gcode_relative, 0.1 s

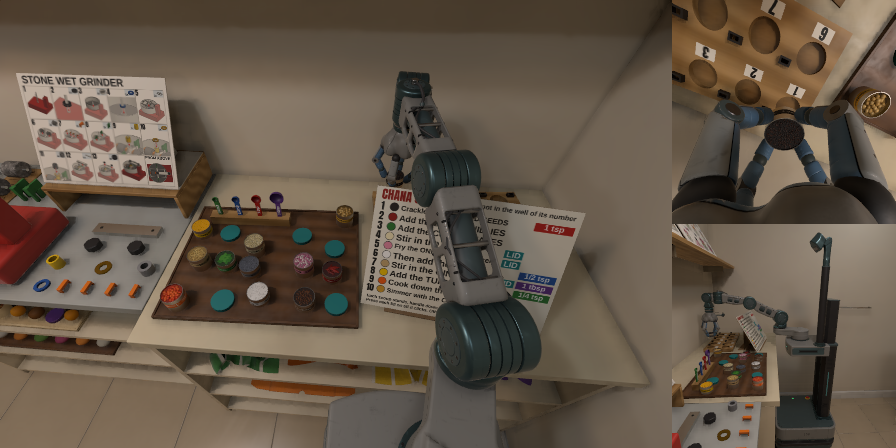R 742 57 992, 2 0 -100, 30 96 0, 45, tips 0 -32 157, 32 0 157, 0 33 157, -32 0 157. Base. Head 5 48. Camera 19 170 1565, 67 6 -74, 9 -100 0

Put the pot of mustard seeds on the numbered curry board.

G91 G1 X2.8 Y-0.1 Z-7.8 A0.0 B0.0 C0.0 S30.7
